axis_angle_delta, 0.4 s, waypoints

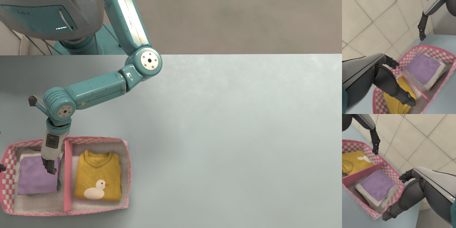R 604 -86 975, 0 13 -99, 97 23 2, 96, tips 15 -12 123, 21 105 124, 4 106 125. L 602 92 974, 0 -13 -99, -98 21 -3, 96, tips 15 12 123, 21 -106 124, 4 -106 125. Base. Camera 740 450 2042, -23 0 -97, -1 100 0

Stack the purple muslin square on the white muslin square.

right position: -11.6 -4.4 1.1; rotation: -0.93 -0.18 0.32 5.8; thumb: 0.0 0.1 0.0; index: 0.0 0.0 0.0; middle: 0.0 0.0 0.0
left position: -13.3 5.1 1.2; rotation: 0.95 -0.04 -0.32 6.6; thumb: 0.0 0.0 0.0; index: 0.0 0.0 0.0; middle: 0.0 0.1 0.0
